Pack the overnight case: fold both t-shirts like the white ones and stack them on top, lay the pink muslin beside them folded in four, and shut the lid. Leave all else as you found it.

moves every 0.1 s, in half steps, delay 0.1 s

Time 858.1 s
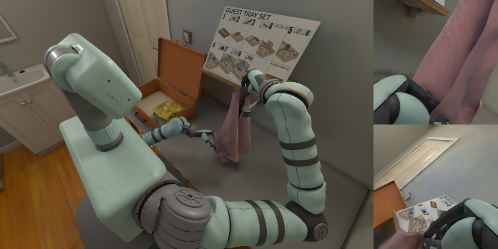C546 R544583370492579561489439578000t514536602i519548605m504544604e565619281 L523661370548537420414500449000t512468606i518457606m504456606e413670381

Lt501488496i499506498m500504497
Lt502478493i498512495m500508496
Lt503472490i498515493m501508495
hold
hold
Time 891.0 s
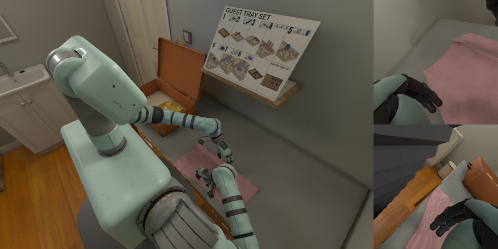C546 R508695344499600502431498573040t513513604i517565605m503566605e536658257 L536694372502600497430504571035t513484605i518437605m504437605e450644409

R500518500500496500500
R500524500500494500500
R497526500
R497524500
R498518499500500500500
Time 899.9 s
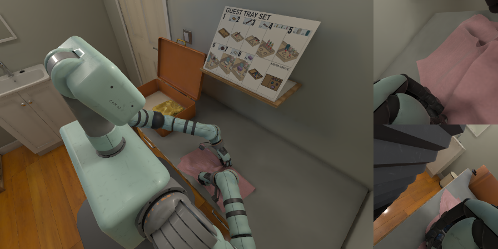C546 R508706346494600506425491566000t512539600i517545603m503548603e533660258 L537705372504600496430505571000t513464601i517452604m504450604e451648404

Ri500492497m500496499 Lm500506498
R500506497m500496499 Lt501488495i500510496
Rt503508497 Li500511496m500506498
hold
Ri499491497
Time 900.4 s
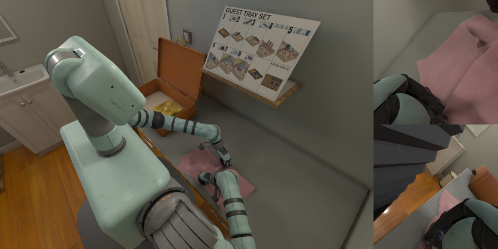C546 R508706346494600506425491566000t512540601i517545604m504544603e533660258 L537705372504600496430505571000t513465602i518453604m503452604e451648404

Rm500498500
Rt503509496 Lt501487495
Rm500497499
Ri500490496 Lm500506498
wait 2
R500502497 L497502500
R498494496 L497496500t501486494
R497484497 L497486500500500500500i498511495
R498476499t502509496m500497499 L497476500
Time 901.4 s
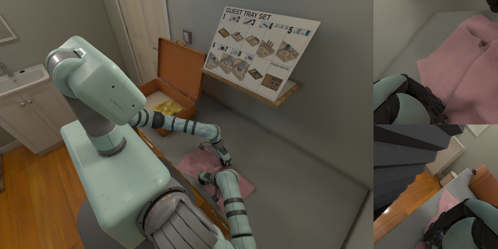C546 R509705345494600506425492566000t512541601i519544604m504544603e534660258 L537705372504600497430505571000t513464602i518453605m503453605e451648405

R497472500 L497472500i499512495
R497472500 L497472500
R498472499t503509496 L498472499
R498474499t501492504i499502501m500501502 L498472499
R497482500t501495504i499499502m500499502
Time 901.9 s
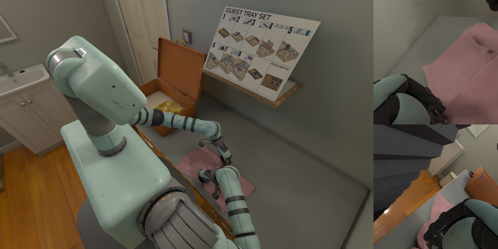C546 R508699346494600505425492566000t512541601i519544604m503543603e537658258 L537698372504600497430505571000t513464602i518453605m503453605e450646407

Ri499498501m500498501 L498494499m501506497
Rt500499500m500499500
Rt501510497i499492497m500496499
Rt502516493i499489495m501494497
Rt502513495i499492496m500496498
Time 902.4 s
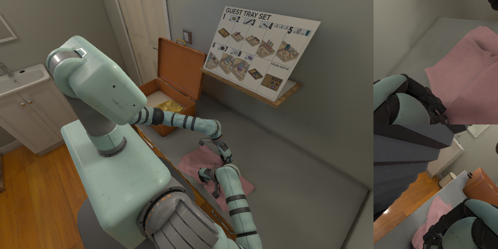C546 R508697346494600505425492566000t512537604i518543606m503542605e538657258 L537697372504600496430505571000t514464602i518453605m504453605e450645408

R500496500t501505498i499496498m500500499 L497500500
R500496500498502499500t501493501i500505500m500507501 L497502500
R502496501t500494501m500504501 L498504499
R502496501498502499500t500491500i500506500m500507500 L498506499
R502496501t500496500i500502500m500502500 L497506500
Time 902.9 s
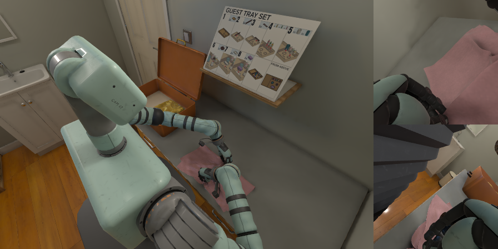C546 R509696346495600505426493567001t512533604i518547605m503546605e538657258 L537698372504600496430505571000t514464602i518453605m504453605e450646408

R502496501500502497500t501494500i500505500m500506500 L497504500
R502496501500504497500t501498500i500502500m500502500 L498504499
R500496500t500493500i500507500m500507500 L498504499
R500496500500502500500t500498500i500502500m500502500 L498504499
R502496501498502499500t500494500i500506500m500506500 L498504499
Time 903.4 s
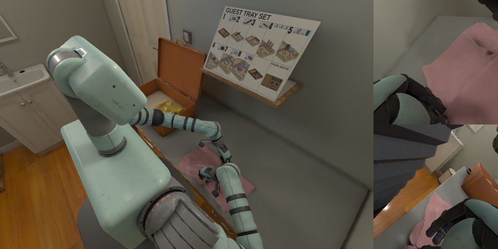C546 R510696346496600504427494568016t512525604i518554605m503554605e538657259 L537700372504600496430505571000t514464602i518453605m504453605e450647407

R502496501498502499500t500498500i500501500m500502500 L498504499
R502496501498502499500t500493500i500506500m500507500 L497504500
R503496500498502499500t500498500i500501500m500501500 L497506500
R502496501498502499500t500494500i500506500m500506500 L498506499
R500496500498504499500t500499500i500501500m500501500 L498504499
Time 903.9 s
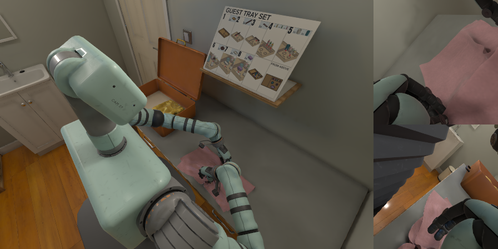C546 R511695347497600503429496570025t512520604i518558605m503558605e539657259 L537702372504600496430505571000t514464602i518453605m504453605e450647406

R500496500t500494500i500507500m500506500 L498502499
Rt500494500m500505500 L497502500
R500498500 L497500500
hold
hold
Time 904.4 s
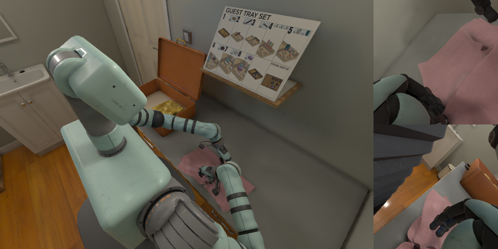C546 R511695347497600502430497571040t512513604i518565605m503565605e539657259 L537703372504600496430505571000t514464602i518453605m504453605e450648405

hold
R490502499502498494500t500501500
R484506500506496490500
R479510500510494485500t501506500i500496500m500498500
R476514500511492481500t500502500i500498500
R480518499511492481500t500504500i500497500
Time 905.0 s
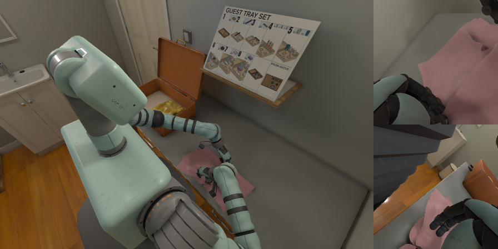C546 R509697347504600507427499569038t512515604i518565605m503565605e536658259 L537703372504600496430505571000t514464602i518453605m504453605e450648405

R487520500510492485500t500499500i499500500
R493522499506496490500
R497524497i500501500
R498520499500500500500
R497512500e490506499
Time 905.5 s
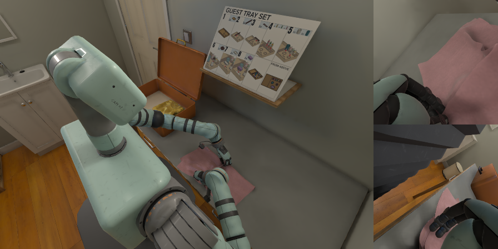C546 R506704347516598514424503565035t513516604i517563605m503564605e531661256 L537703372504600496430505571000t514464602i518453605m504453605e450648405

R498504499
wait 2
R498504499
R498506499
hold
Ri501501501
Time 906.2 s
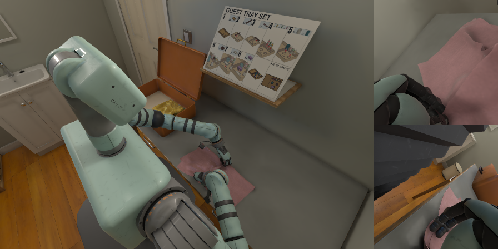C546 R506705347515598515424501565035t513515604i517562605m503564605e530662256 L537703372504600496430505571000t514464602i518453605m504453605e450648405

hold
Ri501502501
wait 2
R501510498500498500500
R503512497500498503500t500502500i501499501m500497500
R504512495500500503500t500504500i500499500m500499500
R505510497497502503500t501512498i500493499m500496499
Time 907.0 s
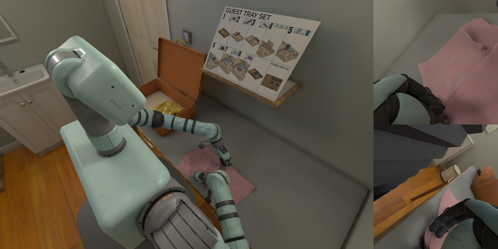C546 R506705347512598516424498565033t513516604i517562605m503562605e530662256 L537703372504600496430505571000t514464602i518453605m504453605e450648405

R507510495496502502500t502519495i500488497m500494498
R507510495497502503500t502520495i500486497m500494498
R508510497497502503500i500486497m500495499
R508508497497502503500t501507498i500489498m500496499
R508508494496502505500i500491499m500496500
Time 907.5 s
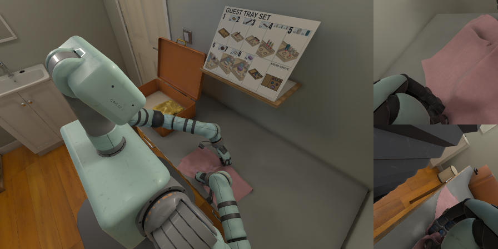C546 R507706347508599515425496566006t514536600i517554603m503555603e531661255 L537703372504600496430505571000t514464602i518453605m504453605e450648405

R508508494496502505500t500504499i500491498m500496500
R508508494497502503500t500505499i500490498
R508508494497502503500t501506499i500489498m500497500
R507508495497502500500i500489497m500497499
Rt501507498i500488497m500496500
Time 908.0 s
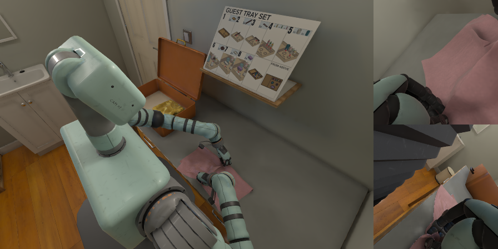C546 R508705347502599514427492567002t514537600i517552604m503551603e532660255 L537703372504600496430505571000t514465602i518453605m504453605e450648405

Rt501507497i500487496m500496499
hold
Rt501508497i500487496m501497499
hold
Ri499487496m500497499
Rt501509497i499486496m500496499
hold
Rt501509496i499486495m500496499
R504510495t501510495i499485494m500495498
R504504495 L501492498
R504496495 L501484498
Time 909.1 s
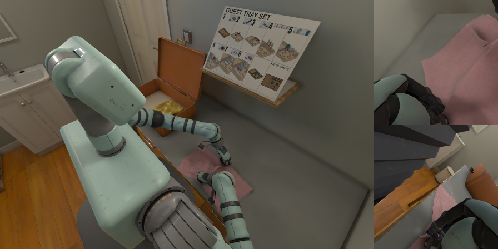C546 R508705347503599514427493568000t513538601i518551605m503548604e532660255 L537703372504600496430505571000t514464602i518453605m504453605e451648406

R503484497 L498478499
R498474499 L497474497
R496468499t501506498i499491497m500497499 L498472499
R496468499t500501501i500495499m500499500 L497472500
R498468499t500501500 L497472500
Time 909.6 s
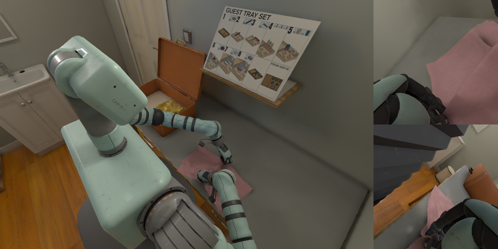C546 R509701346504599513427494568000t513537602i518548605m503548604e534659255 L537698372504600497430505571000t514464602i518453605m504453605e450646408

R500468500t500502499i500494498m501498499 L498472499
R499468502t501504499m500497499e506496505 L498472499
R497470500m500497499 L498472499
R497476500 L497478500
R498482499 L497484500
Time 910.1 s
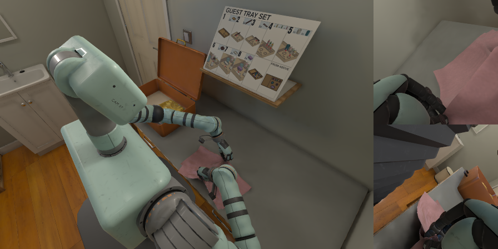C546 R509693347504599513427494568000t513535603i518547605m503547604e537657256 L537691372504600496430505571000t514465602i518453605m504453605e450643410

hold
hold
hold
R497496500
R497492500 L498492499
R497484500 L498484499
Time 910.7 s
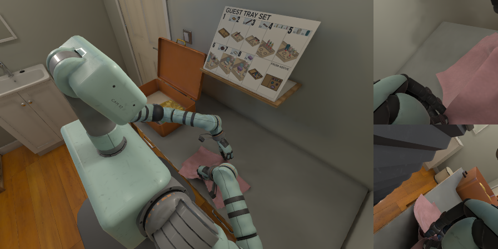C546 R509690347504599513427494568000t513535603i518547605m503547605e538656256 L537689372504600496430505571000t514464602i518453605m504453605e451642411

R498472499500502503500 L498474499
R498462499 L497466500498500499500
R498458499500502503500 L497462500
R497458500500504503500 L499462502498500499500
R497456500500504503500 L498460499
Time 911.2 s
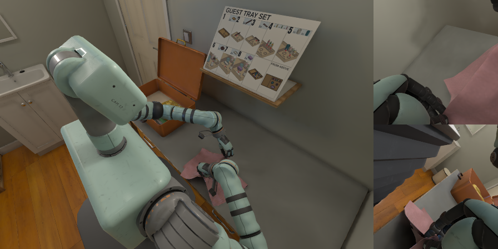C546 R509683346502599513428492569000t513535603i518547605m503547605e542654257 L537682372504600496430506571000t514465602i518453605m504453605e451640413

R497456500e516490512 L498460499498500499500
R500458500500502503500e516490512 L498458499
R497458500499502504500e519486511 L499458502498500499500
R498456499500504503500e519482511 L497458500498500499500
R497456500500504503500e518482510 L498458499498500499500
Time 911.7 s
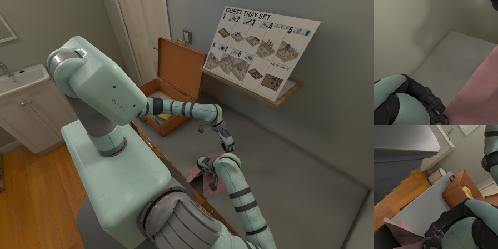C546 R508672347500599513430491571000t513535603i518547605m503547605e547651260 L537672372506600495430508571000t514465602i518453605m504453605e452635417

R497458500500504503500e518484513 L498458499497500497500
R500458500500504503500 L497458500
R498456499502504504500 L497458500498498499500
R497456500502504504500 L500456500497498497500
R497456500502504504500 L498458499
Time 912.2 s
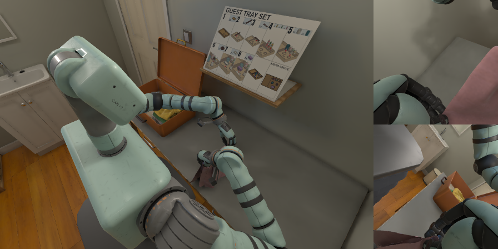C546 R508659347497599514433488574000t513535603i518547605m503547604e553644263 L537659372507599493429510570000t514465602i518453605m504453605e452629420

R498456499500504503500 L497456500498500499500
R498458499500504503500 L497456500498500499500
R497458500502504504500e514484512 L498456499497498497500
R497462500e509486511 L498460499
R498472499502502501500e509488508 L497470500
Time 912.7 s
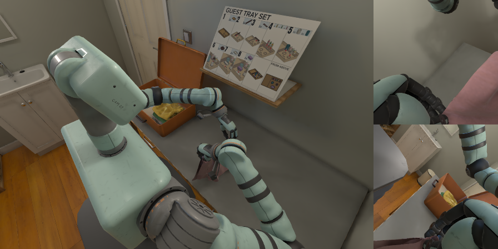C546 R508649347495599515437485576000t513535603i518547605m503547604e557639266 L537649372509599491429513569000t514465602i518453605m504453605e453624422

R498482499e506492502 L497480500
hold
L498496499500500497500
R497498500
L498496499500500500500
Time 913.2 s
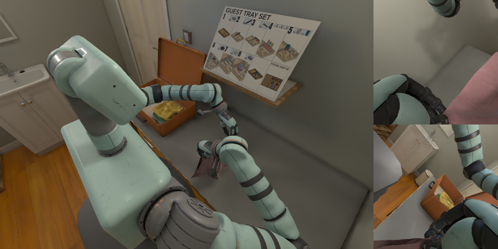C546 R508645347494599516437484576000t513535603i518547605m503547604e558637267 L537645372510599490429514569000t514465602i518453605m504453605e453622423

hold
L497498500
hold
hold
hold
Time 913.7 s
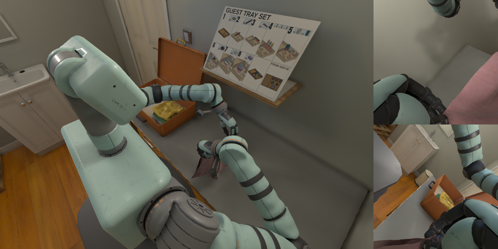C546 R508645347494599516437484576000t513535603i518547605m503547604e558637267 L537645372510599490429514569000t514465602i518453605m504453605e453622423

hold
hold
hold
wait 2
R500490506500502500500 L500490503
R502484513500504500500 L505484510501502498500
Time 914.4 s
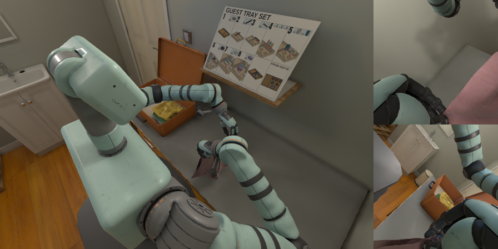C546 R508645347494599516438484576000t513535603i518547605m503547604e558637267 L537645372510599490429514569000t514465602i518453605m504453605e453622423

R503478521500504500500 L507478517503504497500
R503474527502504501500 L509474521503504497500
R505472528503506500500 L509472523503502497500
R505470528503506500500 L509470523503502497500
R505470528503506500500 L510470522503504497500
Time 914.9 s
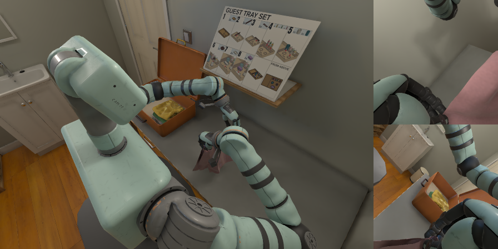C546 R510639354495598517441483579000t513535603i518547605m503547604e561633274 L540639378512599492431514571000t514465602i518453605m504453605e455618424

R505472528 L510472522503504497500
R505472528500504500500 L510470519503502497500
R505472528500506500500 L509470521503502497500
R508472528503506500500e502488528 L510472522503504497500
R506472526503506500500e501490527 L510472522504504495500
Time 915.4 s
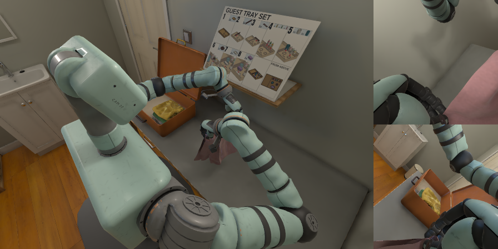C546 R513631363495598518446482582000t513535603i518547605m503547604e564627284 L544631385515599494434514574000t514465602i518453605m504453605e457612425

R505472528503506500500 L510472522
R506472526503506500500 L509472521503502497500
R504476520 L507478514503504497500
R501484514500502500500 L505482510
R498492506500502500500
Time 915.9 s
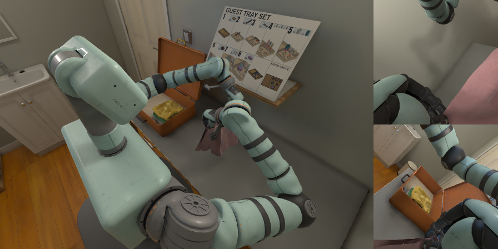C546 R514625369496598519449482584000t513535603i518547605m503547604e564623289 L547626390517598496437514576000t513465602i518453605m504453605e459609425

hold
R498496499
hold
hold
hold
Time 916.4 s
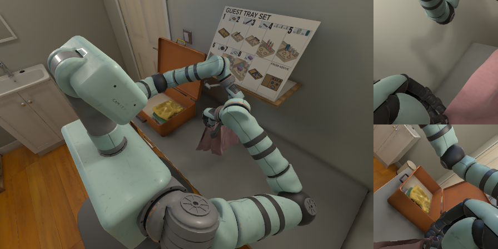C546 R514625370496598519449481584000t513535603i518547605m503547604e564622290 L547625390517598496437514576000t513465602i518453605m504453605e459608425

hold
hold
hold
hold
hold
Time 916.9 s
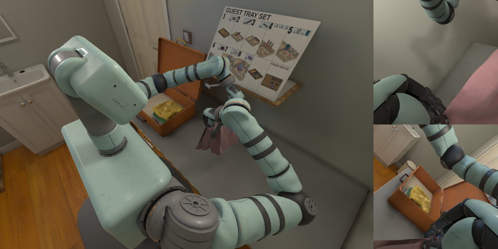C546 R515625370496598519449481584000t513535603i518547605m503547604e564622290 L547625390517598496437514576000t513465602i518453605m504453605e459608425

hold
hold
hold
hold
hold
hold
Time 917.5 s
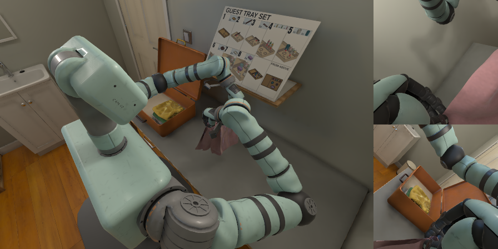C546 R515625370496598519449481584000t513535603i518547605m503547604e564622290 L547625390517598496437514576000t513465602i518453605m504453605e459608425

hold
B500502500
B501508502
B501517504
R493498505 B502527506
B503535508
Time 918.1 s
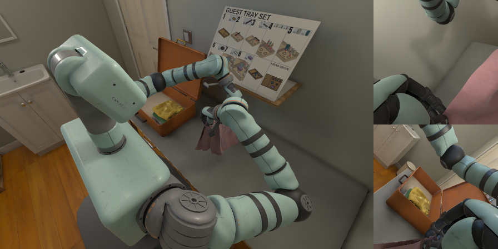C546 R512625373495598520449481584000t513535603i518547605m503547604e562622294 L544625394516599496436513576000t513465602i518453605m504453605e456608428

B503543510
B503550511
B504556513
B504560514
L497496500 B504564515
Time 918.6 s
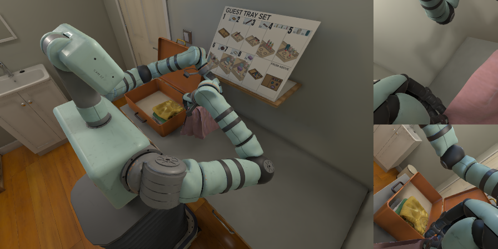C546 R492625398495598519445481581000t513535603i518547605m503547604e548622318 L523625420517599497433514573000t514465602i518453605m504453605e437608448

B504567515
B505568516
B505568516
B504567516
B504565515
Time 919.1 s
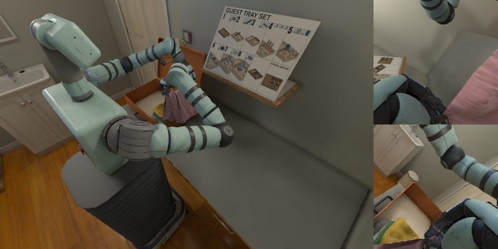C546 R461625433494598518440482578000t513535603i518547605m503547604e520622360 L491625458517598497428514568000t514465602i518453605m504453605e400608481

B504561514
B504556513
B503551512
B503544510
B503536508
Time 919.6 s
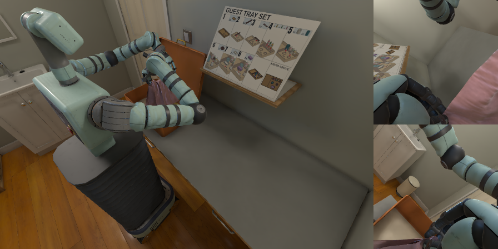C546 R436625458493598518436482575000t513535603i518547605m503547604e499622386 L465625483518598498425515565000t514465602i518453605m504453605e373608502

B502528506
B501519504
B501510502
hold
hold
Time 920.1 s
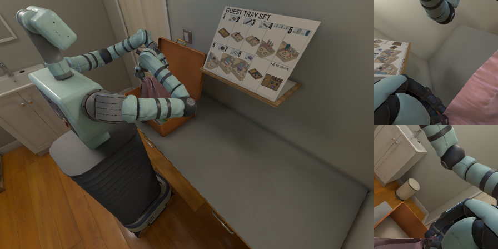C546 R429625465493598518435482574000t513535603i518547605m503547604e492622394 L457625491517598499424514564000t514465602i518453605m504453605e365608508

hold
hold
hold
hold
hold
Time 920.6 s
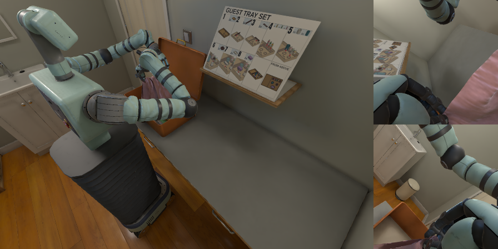C546 R429625464493598518435481574000t513535603i518547605m503547604e492622395 L458625490517598499424514564000t514465602i518453605m504453605e365608508

hold
hold
hold
hold
hold
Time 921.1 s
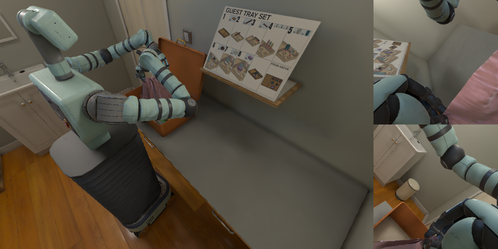C546 R430625464493598518435481574000t513535603i518547605m503547604e492622395 L458625490517598499424514564000t514465602i518453605m504453605e365608508

hold
hold
hold
hold
hold
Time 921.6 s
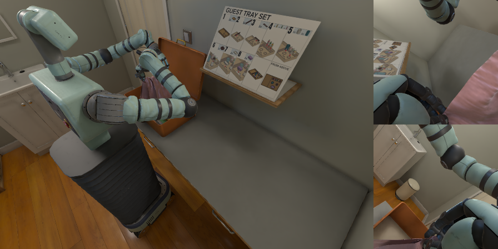C546 R429625464493598518435481574000t513535603i518547605m503547604e492622395 L458625490517598499424514564000t514465602i518453605m504453605e365608508

hold
hold
hold
hold
hold
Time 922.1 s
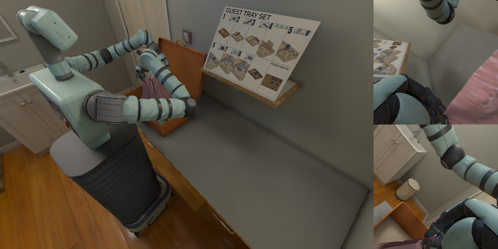C546 R429625464493598518435481574000t513535603i518547605m503547604e492622395 L458625490517598499424514564000t514465602i518453605m504453605e365608508

hold
hold
hold
hold
hold
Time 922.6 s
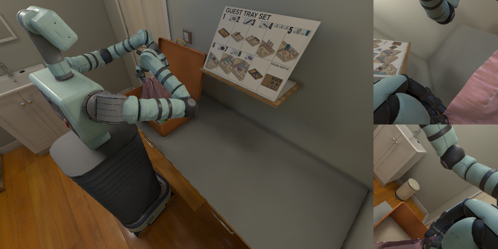C546 R429625464493598518435481574000t513535603i518547605m503547604e492622395 L458625490517598499424514564000t514465602i518453605m504453605e365608508

hold
hold
hold
hold
hold
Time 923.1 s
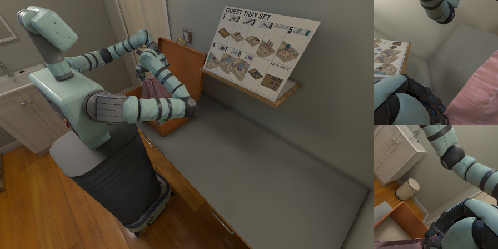C546 R429625464493598518435481574000t513535603i518547605m503547604e492622395 L458625490517598499424514564000t514465602i518453605m504453605e365608508

hold
hold
hold
hold
hold
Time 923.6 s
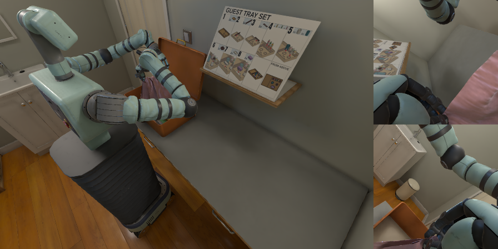C546 R429625464493598518435481574000t513535603i518547605m503547604e492622395 L458625490517598499424514564000t514465602i518453605m504453605e365608508

hold
hold
R500504500 L500506500
R503514503 L503514503500500503500
R505522506 L505522506501500504500
R506528508498502501500 L506526508501500504500
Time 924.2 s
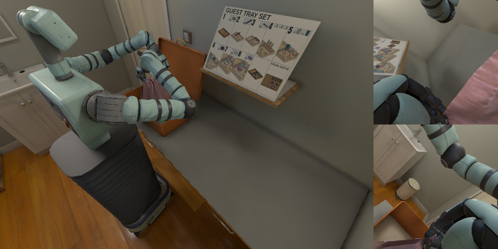C546 R430628465493598518435481574000t513535603i518547605m503547604e492625394 L458628491515599499424513564000t514465602i518453605m504453605e366609508

R505530509 L505530509501500504500
R505530509 L503530510501500504500
R502530509 L502528512501500504500
R500530510498500501500 L500528510502500506500
R500528510 L499530508
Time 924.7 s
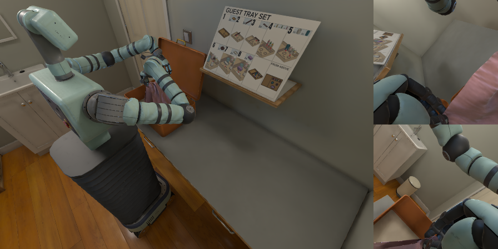C546 R432638468492598517436482575000t513535603i518547605m503547604e489631392 L460637494511599499424509564000t514465602i518453605m504453605e368612506

R499528508499502498500e484526500 L499528508501500504500
R496528508 L498528510501500504500
R495528509498502501500 L496528508502500506500
R495528509 L495528507504500505500
R493528508 L493528508504500505500
